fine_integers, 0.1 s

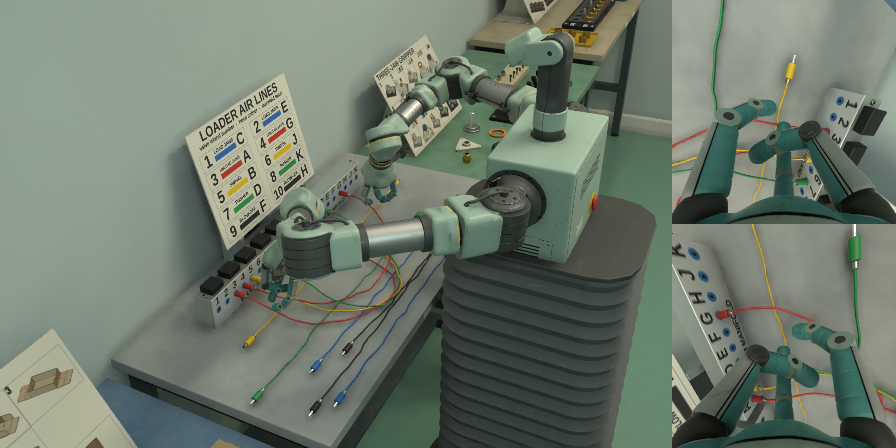R 519 -189 92, 27 -28 -92, -63 67 -39, 29, tips 0 28 103, 17 9 146, -17 9 146. L 528 317 93, 26 29 -92, 61 69 39, 28, tips 0 -28 102, 16 -9 146, -17 -10 147. Base. Camera -312 1406 1160, 43 -72 -54, -87 -49 -5
51908,-18873,9194,-10827,27329,-5581,2864,0,2821,10270,1715,931,14623,-1698,904,14606,52826,31704,9341,10458,27516,5581,2840,0,-2834,10249,1650,-926,14636,-1671,-976,14650,0,0,0

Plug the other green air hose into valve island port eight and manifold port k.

47637,-21118,8939,-6281,29264,-6180,2864,0,2822,10266,1702,935,14628,-1712,883,14548,48940,39107,9103,5760,29416,6238,2869,0,-2840,10243,1701,-924,14648,-1723,-968,14583,15,0,1
